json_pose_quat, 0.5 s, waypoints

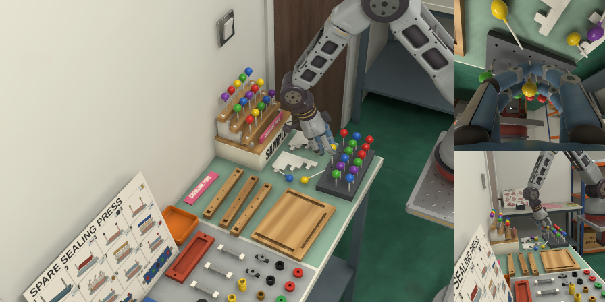R 642 88 104, -36 -18 -92, 45 -89 -1, 0, tips 18 -5 146, 18 8 146, -18 19 147, -18 -19 147. Base. Camera 158 1352 1350, 41 -61 -68, -86 -51 -7
{"arm": {"position": [0.642, 0.088, 0.104], "rotation": [0.044, 0.952, 0.229, -0.198], "gripper": 0.000, "thumb": [0.018, -0.005, 0.146], "index": [0.018, 0.008, 0.146], "middle": [-0.018, 0.019, 0.147], "ring": [-0.018, -0.019, 0.147]}, "base": [0.000, 0.000, 0.000]}

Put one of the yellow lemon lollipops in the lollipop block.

{"arm": {"position": [0.646, 0.089, 0.099], "rotation": [0.040, 0.954, 0.231, -0.186], "thumb": [0.018, -0.001, 0.145], "index": [0.018, 0.005, 0.145], "middle": [-0.018, 0.015, 0.146], "ring": [-0.018, -0.015, 0.146]}}
